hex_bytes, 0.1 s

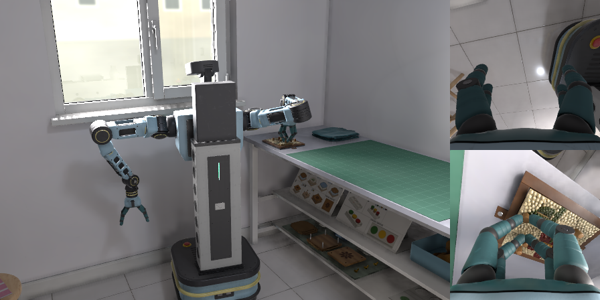R 342 570 2171, 0 100 0, -81 0 59, 7, tips 19 -10 131, 19 13 131, -19 6 130, -19 -6 130. L -490 908 1875, 0 100 0, 97 0 26, 112, tips 19 66 131, 19 -66 131, -19 -66 131, -19 66 131. Base. Camera 1365, -1 28 96, 100 2 0

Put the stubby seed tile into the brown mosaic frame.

800800819800800800FFF800800800800800800800800800800800800800800800800800800000800800800800800800800800800800800800800800800
